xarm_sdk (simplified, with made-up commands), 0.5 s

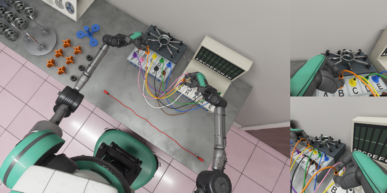R 632 -72 939, -20 63 -75, 95 30 0, 1, tips 15 36 124, 16 59 126, 7 45 63, -10 43 56, -22 42 51. L 689 199 922, 9 -66 -75, -99 -12 0, 2, tips 15 -34 124, 16 -58 126, 6 -45 63, -10 -43 56, -22 -41 51. Base. Camera 275 -58 1877, 18 12 -98, 54 -84 0
right.set_servo_cartesian([632.3, -72.1, 939.0, -179.9, -41.3, 107.4])
right.set_gripper_position(13)
right.move_thumb(14.5, 35.6, 124.4)
right.move_index(15.6, 59.1, 125.9)
right.move_middle(6.9, 44.9, 63.1)
right.move_ring(-10.1, 43.1, 56.2)
right.move_little(-21.9, 41.9, 50.9)
left.set_servo_cartesian([689.5, 199.3, 921.6, -179.7, -41.7, -83.1])
left.set_gripper_position(19)
left.move_thumb(15.3, -34.2, 124.5)
left.move_index(15.8, -57.7, 125.6)
left.move_middle(6.5, -45.1, 62.8)
left.move_ring(-10.2, -43.1, 56.0)
left.move_little(-22.2, -41.5, 51.1)
base.move(0.0, 0.0, 0.0)

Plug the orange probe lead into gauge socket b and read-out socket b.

right.set_servo_cartesian([631.1, -72.1, 937.6, -179.9, -41.2, 107.3])
right.set_gripper_position(0)
right.move_thumb(15.5, 42.5, 122.5)
right.move_index(16.6, 51.6, 123.9)
right.move_middle(6.4, 43.9, 65.6)
right.move_ring(-10.1, 42.1, 57.7)
right.move_little(-20.9, 40.9, 52.5)
left.set_servo_cartesian([688.6, 200.3, 920.5, -179.6, -41.5, -82.9])
left.set_gripper_position(0)
left.move_thumb(16.2, -41.7, 122.5)
left.move_index(16.8, -50.7, 123.6)
left.move_middle(6.5, -44.1, 65.3)
left.move_ring(-10.2, -42.1, 57.5)
left.move_little(-21.2, -40.5, 53.1)
base.move(-0.1, 0.1, 0.0)
